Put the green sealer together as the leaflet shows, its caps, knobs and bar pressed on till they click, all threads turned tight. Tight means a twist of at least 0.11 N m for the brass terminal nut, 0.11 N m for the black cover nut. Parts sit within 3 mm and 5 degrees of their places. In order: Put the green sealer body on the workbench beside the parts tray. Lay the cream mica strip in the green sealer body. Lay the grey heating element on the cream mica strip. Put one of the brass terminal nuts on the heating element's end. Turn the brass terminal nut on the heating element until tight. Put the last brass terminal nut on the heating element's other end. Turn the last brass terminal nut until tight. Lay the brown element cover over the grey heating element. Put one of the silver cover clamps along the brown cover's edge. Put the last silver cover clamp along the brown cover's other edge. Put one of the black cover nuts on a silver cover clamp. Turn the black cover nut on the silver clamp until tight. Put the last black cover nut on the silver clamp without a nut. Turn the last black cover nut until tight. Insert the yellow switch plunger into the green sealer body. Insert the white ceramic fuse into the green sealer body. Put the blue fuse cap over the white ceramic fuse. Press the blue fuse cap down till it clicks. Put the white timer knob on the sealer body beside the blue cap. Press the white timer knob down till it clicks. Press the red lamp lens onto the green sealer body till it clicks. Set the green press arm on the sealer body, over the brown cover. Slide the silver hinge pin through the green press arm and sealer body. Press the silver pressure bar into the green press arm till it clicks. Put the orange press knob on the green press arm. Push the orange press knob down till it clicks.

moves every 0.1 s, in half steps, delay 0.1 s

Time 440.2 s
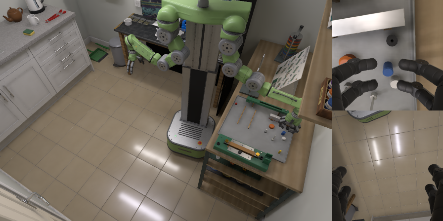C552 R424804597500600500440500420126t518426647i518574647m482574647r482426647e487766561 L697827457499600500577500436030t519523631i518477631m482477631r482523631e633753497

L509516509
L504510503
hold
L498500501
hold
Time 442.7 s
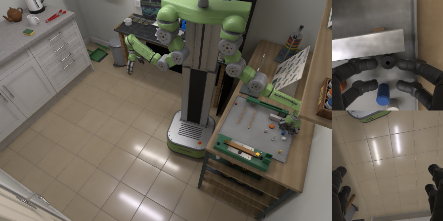C552 R424804597500600500440500420126t518426647i518574647m482574647r482426647e487766561 L700837459500600500577500436022t519518631i518480631m482480631r482520631e635755497

Li500505500m500505500r500495500
Lt500503500i500501500m500502500r500498500
L498500501t500499498i500505497m500505497r500495497
hold
Lt500496499i500506498m500505498r500495498
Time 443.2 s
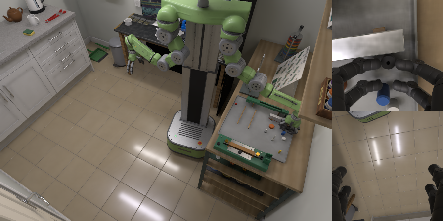C552 R424804597500600500440500420126t518426647i518574647m482574647r482426647e487766561 L700837459500600500577500436017t519517630i518484630m482486629r482514630e635755497

hold
Lt500496499i500506498m500503499r500497499
Lt500495498i500508497m500503499r500497499
Lt500494497i500509496m500504498r500496498
Lt500493497i500510495m500504498r500496498
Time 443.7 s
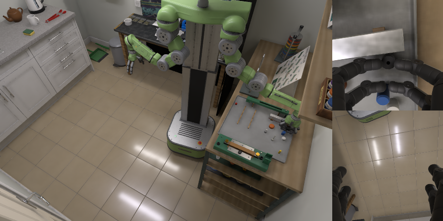C552 R424804597500600500440500420126t518426647i518574647m482574647r482426647e487766561 L700837459500600500577500436015t519516630i518485630m482492627r482508627e635755497

Li500511495m500504499r500496499
Lm500502500r500498500
L499500503t500495498i500509497m500500501r500500501
L499496503t500496498i500507497m500498501r500502501
L498492501t500497498i500506498m500497501r500503501
L498484501500500500500i500504498m500497501r500503501
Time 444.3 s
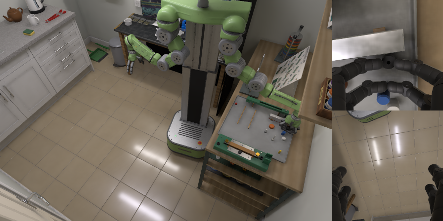C552 R424804597500600500440500420126t518426647i518574647m482574647r482426647e487766561 L700836459500600500577500436014t519516631i518486631m482492628r482508628e635755497

L498470501t500498499i500503498m500497501r500503501
L498460501
L498452501500498500500i500502499m500498501r500502501
L493450499500494500500t500499499
L485454496500482500500
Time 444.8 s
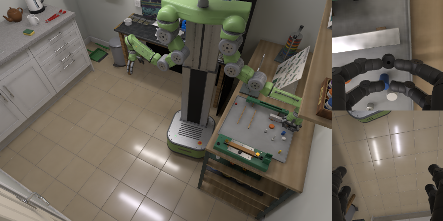C552 R424804597500600500440500420126t518426647i518574647m482574647r482426647e487766561 L699825458500600500579499438014t519516630i518486631m482489629r482511629e633753498

L473464491501470502500m500499501r500501501
L458478487501450502500t500498499i500503499r500499500
L447488481500436500500t500497499i500504498m500502499
L437492479500424500500i500505498r500498499
L433492477501418502500t500496499m500503499r500498499
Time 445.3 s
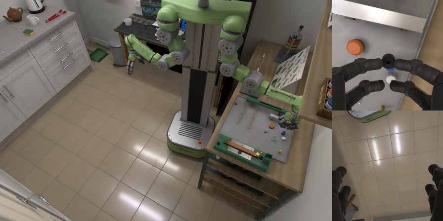C552 R424804597500600500440500420126t518426647i518574647m482574647r482426647e487766561 L688821454501600500598499479014t519516631i518485631m482489629r482511630e625752498

L431494476501414502500m500501500
L431494476501414502500t500497498i500504498r500500501
L431494478498414501500t500498499m500499501
L431494478498414501500i500504499r500501501
L431494476499414503500i500503499m500498501r500501500
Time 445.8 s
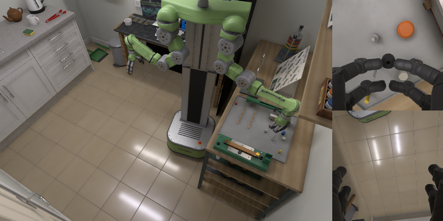C552 R424804597500600500440500420126t518426647i518574647m482574647r482426647e487766561 L671819448501600500585499553014t519516631i518485631m482490630r482510630e614751500

L431494476501414502500
L431494476501414502500r500501500
L431494478499414503500
L433492477498416501500
L431494478500416500500
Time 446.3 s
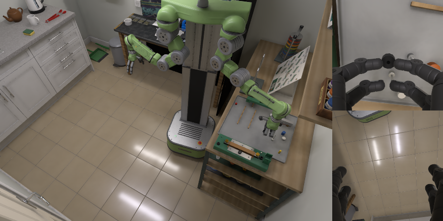C552 R423804597500600500440500420126t518426647i518574647m482574647r482426647e487766561 L651818441501600500517500598014t519516631i518485631m482489630r482511630e605747502

L431494476501414502500
L432494475499414503500
L433494477498414501500
L431494478498414501500
L431494478499414503500
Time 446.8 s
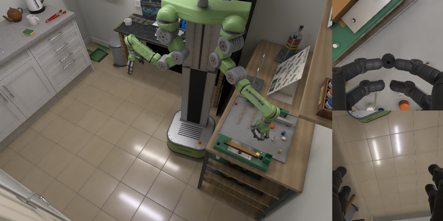C552 R423804597500600500440500420126t518426647i518574647m482574647r482426647e487766561 L633816434501600500444500583014t519516631i518485631m482489630r482511630e599744502

L433494477499414503500
L433494477501416502500
L436494478501420502500
L444498480500428500500
L455504484498440501500
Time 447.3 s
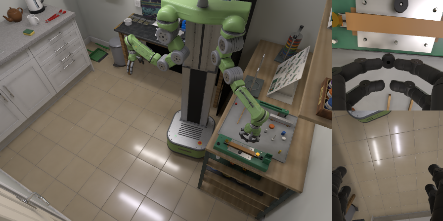C552 R423804597500600500440500420126t518426647i518574647m482574647r482426647e487766561 L618815429500600500406500533014t519516631i518485631m482489630r482511630e594744501

L469512491498460501500
L482518495500476500500
L493518499
L500514500499496503500
L503508501
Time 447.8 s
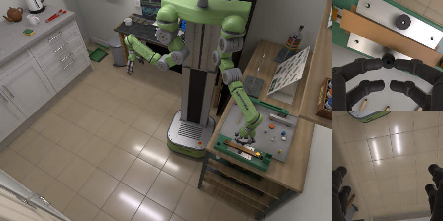C552 R423804597500600500440500420126t518426647i518574647m482574647r482426647e487766561 L614819427500600500401500512014t519516631i518485631m482489630r482511630e594745500

hold
hold
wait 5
L503500501
Le500506500
L503504501
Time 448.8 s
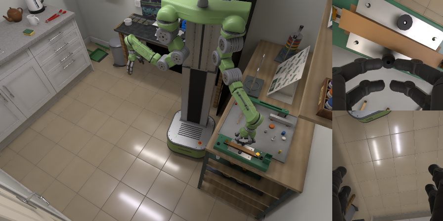C552 R423804597500600500440500420126t518426647i518574647m482574647r482426647e487766561 L614820427500600500401500512014t519516631i518485631m482489630r482511630e594745500

Re500498500 L502506504e500516500
L503508501
L501508502
hold
hold
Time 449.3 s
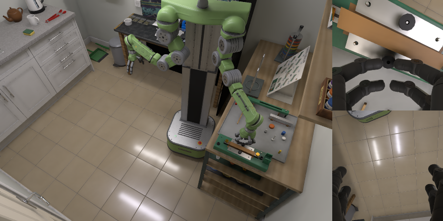C552 R423804597500600500440500420126t518426647i518574647m482574647r482426647e487765561 L614822427500600500401500512014t519516631i518485631m482489630r482511630e594748500

L501500502
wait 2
L500504500
L498508501
L498510501
L501508502499506498500
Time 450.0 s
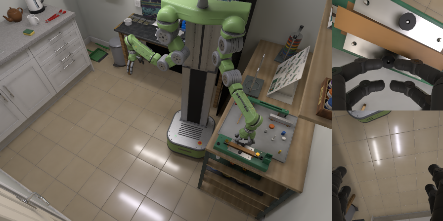C552 R423804597500600500440500420126t518426647i518574647m482574647r482426647e487765561 L614823427500600500401500512014t519516631i518485631m482489630r482511630e594748500

L506506499500542500500
L512506497502580499500
L515506495502602499500
L514506493500600500500t500499500i500502499
L509504496500568500500i500501500
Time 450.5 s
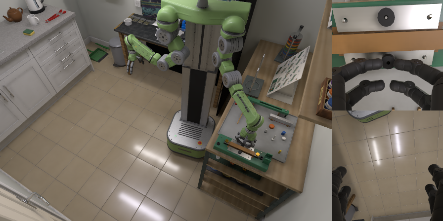C552 R423804597500600500440500420126t518426647i518574647m482574647r482426647e487765561 L617823425500600499432500574015t519516631i518485631m482489630r482511630e595750499

L504504498502526499500t500501500i500499500
L498504505502470499500m500498500r500502500
L492504511500424500500t500502500i500497500m500497500r500503500
L487502511500402500500t500503500i500497500m500496500r500504500
L486500507500404500500t500504500i500496500m500496500r500504500
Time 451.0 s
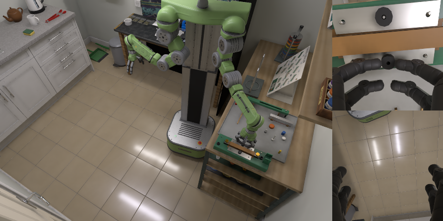C552 R423804597500600500440500420126t518426647i518574647m482574647r482426647e487765561 L615824427500600500410500543019t519518630i518483631m482486630r482514630e594749500

L491500504500438500500i500496500
L498498501500474500500t500501500i500498500m500497500r500503500
L501498502t500499500i500501500r500503500
Li500501500m500498500
Li500501500
L501492502
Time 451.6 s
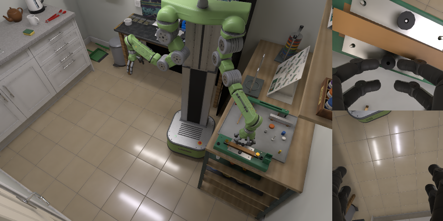C552 R423804597500600500440500420126t518426647i518574647m482574647r482426647e487765561 L614823427500600500401500516023t519520630i518481631m482482630r482519630e594748500

L501488502502500499500t500497501i500503500m500502501r500498501e501500497
L500486500514500498500t500497499i500505498m500504499r500496499
L498490501523494498500t500490495i500514492m500514493r500486493
L495494498520460499500t500496500i500504500m500504500r500496500
L489500501509424500500i500501502m500501502r500499502
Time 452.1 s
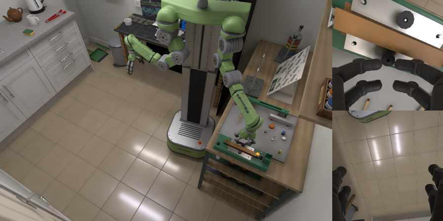C552 R423804597500600500440500420126t518426647i518574647m482574647r482426647e487765561 L614821427501599510401500512008t519513628i518489627m482489627r482511627e595745493

L487500500502406499500t500500501i500502501m500503501r500498501
L487498500500408500500t500490494i500517490m500518490r500483490
L493498499500440500500t500499499i500502499m500502499r500497499
L498498501498476501500t500502502i500494503m500494503r500505503
Li500492505
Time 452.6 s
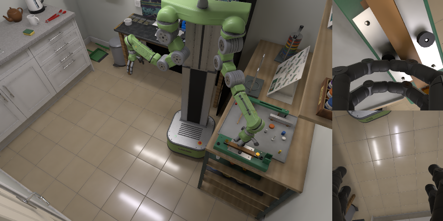C552 R423804597500600500440500420126t518426647i518574647m482574647r482426647e487765561 L611821427494599511415500448002t519511629i518493627m482492628r482508628e596742493

L501500502500500500500
Lr500502501
hold
L499502503
L499510503
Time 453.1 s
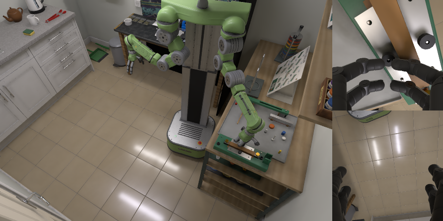C552 R423804597500600500440500420126t518426647i518574647m482574647r482426647e487765561 L611821427494599511415500448008t519512630i518488630m482488630r482512630e595742493

L501518502500508500500
L508516503500548500500
L514514506500594500500t500501502
L518512505503618501500i500498502
L519512502503624501500t499502503i500498503
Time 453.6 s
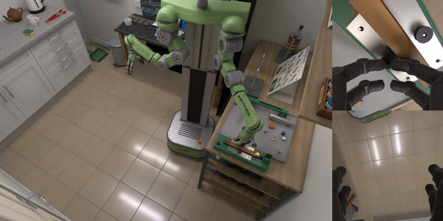C552 R423804598500600500440500420126t518426647i518574647m482574647r482426647e487766561 L613823427499599511401500489006t519511629i518489629m482488630r482512630e595745493

L519512498503626501500i500497503
L517512494502626499500t499503504i500497504
L514512493504624498500t500503504
L513512489504624498500i500496504
L510514489502624499500t500504504i500496504
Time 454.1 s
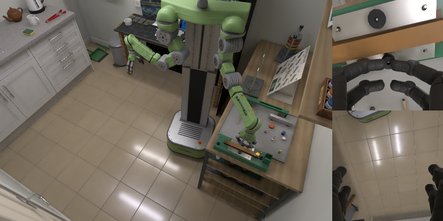C552 R423804597500600500440500420126t518426647i518574647m482574647r482426647e487766561 L617822425510599506445501583006t518511629i518489629m482488630r482512630e594750495

L506514486502626499500t500504505i500495504
L502514486501626497500t500505505
L498514486501624497500i500495504
L494514487501624497500t500506505i500495504
L492514488501624497500
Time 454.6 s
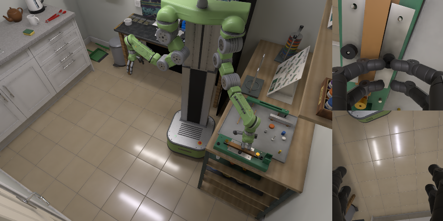C552 R423805598500600500440500420126t518426647i518574647m482574647r482426647e487766561 L617822420509599492559501581006t518511629i518489630m482488630r482512630e593755499

L489514492501624497500i500494504
L487514495500626500500t500507506i500494505
L486514498500626500500
L485514501499626498500i500494505
L485516505499624498500t500507505
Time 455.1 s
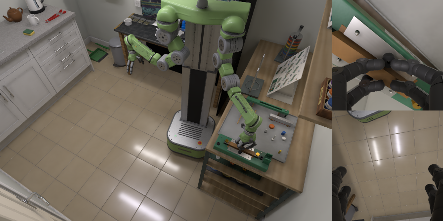C552 R423805598500600500440500420126t518426647i518574647m482574647r482426647e487766561 L613822418499599488600500495008t518512631i518487631m482488630r482512630e594758499

L485516510500624500500
L486516513501624502500
L490514516499618503500
L494506512499578503500
L500496504499524503500
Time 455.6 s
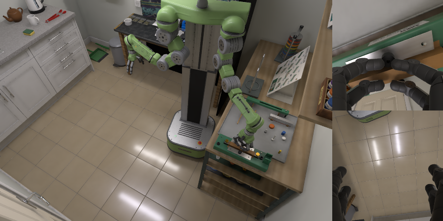C552 R423804597500600500440500420126t518426647i518574647m482574647r482426647e487766561 L609822420490599494545500411009t518513631i518487631m482488630r482512630e595760497

L505496496501458502500
L511500490501406502500i500498501
L514498489500382500500t500496497i500503497
L514498493500378500500t500495496i500504496
L516498497498376501500t500495496i500504497
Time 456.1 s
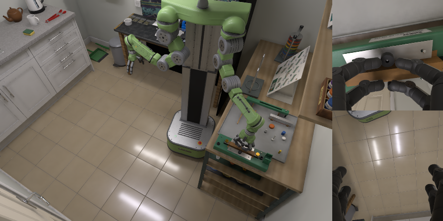C552 R423804597500600500440500420126t518426647i518574647m482574647r482426647e487765561 L611821418494599490588500452016t518516634i518484633m482488630r482512630e594758499

L520500499500376500500i500503498
L519500502500378500500
L518498505500378500500
L516500510500376500500
L513500514500376500500
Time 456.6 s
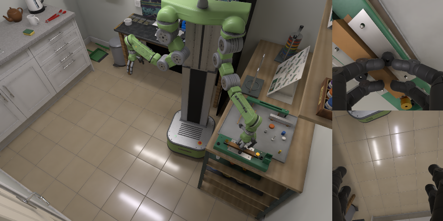C552 R423804597500600500440500420126t518426647i518574647m482574647r482426647e487765561 L617821419508599491576500565009t518513631i518488631m482488630r482512630e593755499

L510500517500376500500
L507498519500378500500
L502500519500378500500
L500498518502376499500
L495500518500376500500
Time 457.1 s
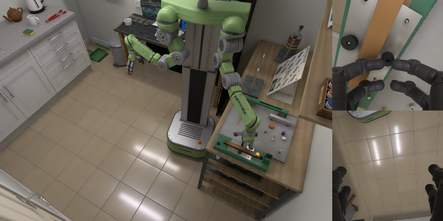C552 R423804597500600500440500420126t518426647i518574647m482574647r482426647e487765561 L618822423512599501487500599009t518513631i518488631m482488630r482512630e593750496

L493500517500376500500
L489498514500376500500
L486498513500376500500
L483498510500378500500
L483500506500376500500
